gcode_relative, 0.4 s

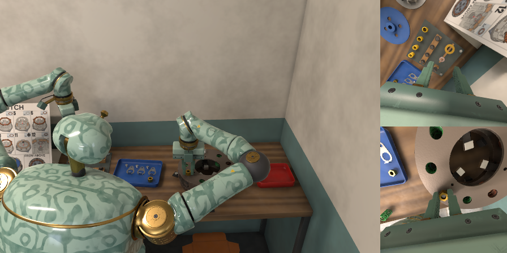R 484 -222 114, 0 0 -100, 27 -96 0, 18. L 502 269 199, 1 0 -100, 73 68 0, 44. Base. Camera -512 -495 991, 81 22 -55, 27 -96 2

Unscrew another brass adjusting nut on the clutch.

T1 G91 G1 X-0.1 Y-0.4 Z0.2 A0.0 B0.0 C48.5 S0.2
